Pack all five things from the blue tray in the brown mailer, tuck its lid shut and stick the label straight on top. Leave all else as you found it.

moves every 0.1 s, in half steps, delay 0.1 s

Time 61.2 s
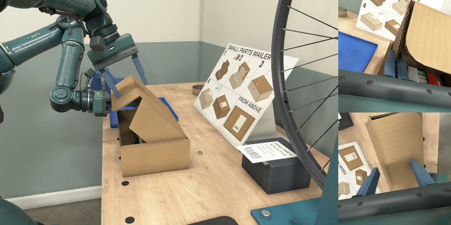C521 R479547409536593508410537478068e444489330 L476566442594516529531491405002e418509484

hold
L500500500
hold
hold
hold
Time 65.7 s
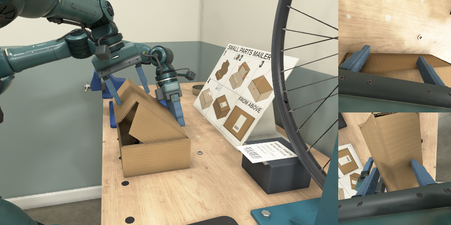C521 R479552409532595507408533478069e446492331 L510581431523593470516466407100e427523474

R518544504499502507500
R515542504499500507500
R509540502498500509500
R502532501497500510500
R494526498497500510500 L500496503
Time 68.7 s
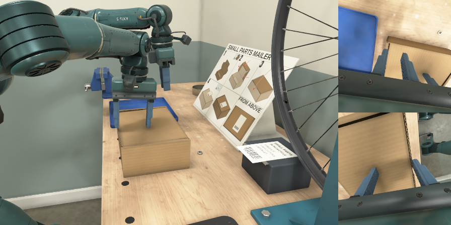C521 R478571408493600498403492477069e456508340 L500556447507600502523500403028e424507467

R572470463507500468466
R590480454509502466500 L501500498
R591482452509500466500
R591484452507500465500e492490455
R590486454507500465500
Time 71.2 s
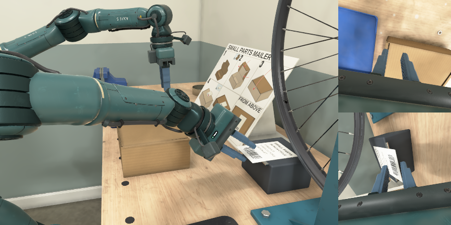C521 R549575379579558520444582486022e457521313 L500555446507600502523500403028e424507467

R503484500
hold
hold
hold
hold
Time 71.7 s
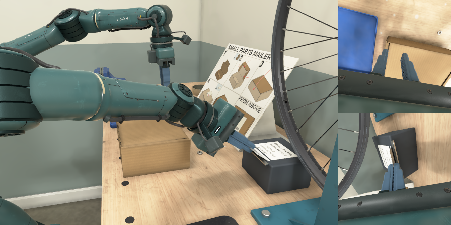C521 R549573379579557520444582486000e457520314 L500555446507600502523500403028e424507467

hold
R501502498
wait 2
R507478501500500497500
R512454501501500496500e495476506
R506432499502500491500
R486434502502500491500
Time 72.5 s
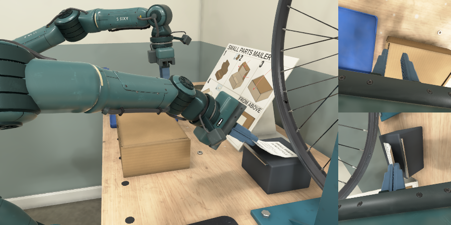C521 R551567379581556520446583486000e457518314 L500555446507600502523500403028e424507467

R451436505502500491500
R422446515503500492500
R407468534
R404488552
R403500559e495474519
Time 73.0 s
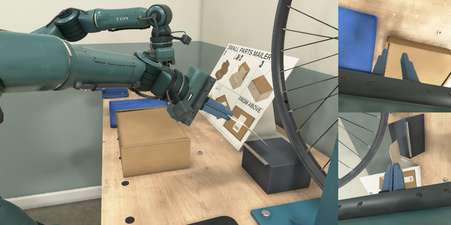C521 R534554384584550521451586488000e452510308 L500555446507600502523500403028e424507467

R401500562
R401500562
R402500560
R403500559500502500500
R402500560
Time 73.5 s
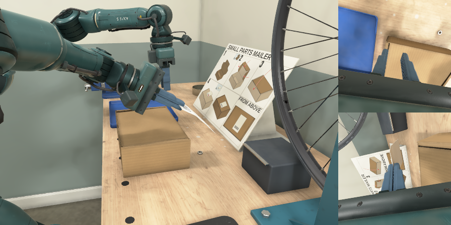C521 R508554399584550521451587488000e451505315 L500556446507600502523500403028e424507467

R402500560e498472567
R406500558
R418500550
R434500539
R461500523
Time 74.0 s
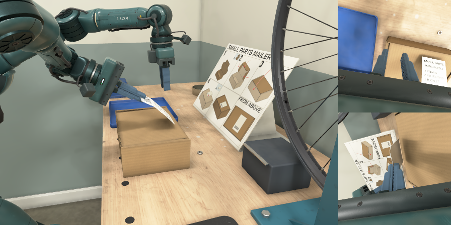C521 R484553413584550521451587488000e451499331 L500555446507600502523500403028e424507467

hold
hold
hold
hold
hold
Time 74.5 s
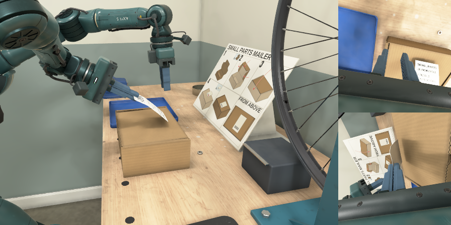C521 R481553415584550521451586488000e451498336 L500556446507600502523500403028e424507467

hold
R500498500
hold
hold
hold
R499516502 L498508480
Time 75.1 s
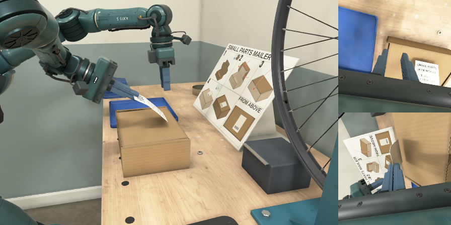C521 R481553415584550521451586488000e451498335 L500555446507600502523500403028e424507467

R494532501 L496518459499500502500
R490542497 L494526437
R487542495 L491532427499498504500
R485542496 L489534420
R488542499e506514518 L490532421500498503500
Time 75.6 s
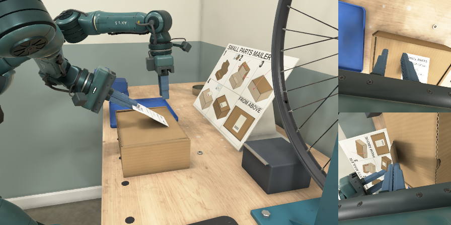C521 R479561415584550521451586488000e452501338 L499560435505600501523500403028e426508463

R493542499 L493528434
R496538499 L495522448499500502500
R498524499 L497512472
R500508500
hold
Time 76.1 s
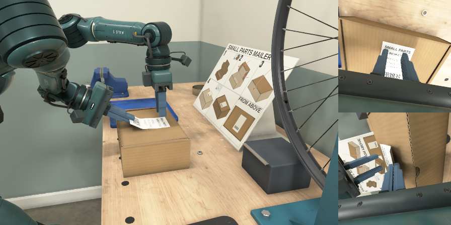C521 R477570414584550521451586488000e454505342 L497567419503600501524500403028e429511455

hold
hold
hold
L500498500
hold
hold
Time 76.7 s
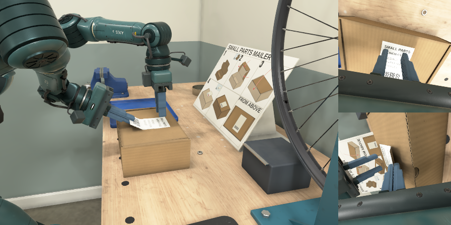C521 R477570414584550521451586488000e454505342 L497567419504600501524500403028e429511455

hold
L498516499
R500500500498500499513 L496532499
L497538500
L500530500e502506501
